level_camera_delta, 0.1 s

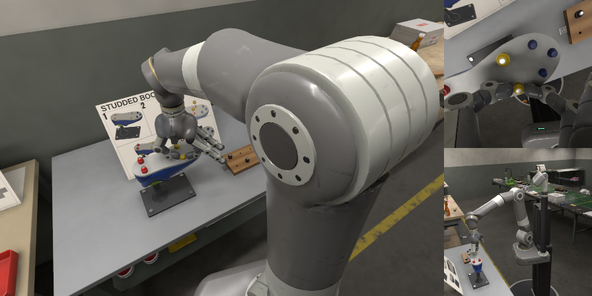R -124 499 445, 0 100 0, 100 0 4, 16, tips 0 -20 158, 30 121 160, 0 20 160, -30 125 157. Base. Head -14 46. Camera 693, 0 72 70, 100 0 0

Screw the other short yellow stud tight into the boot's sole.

R500500500500500500484t500507494i500499500m500482490r500494504 B500500500
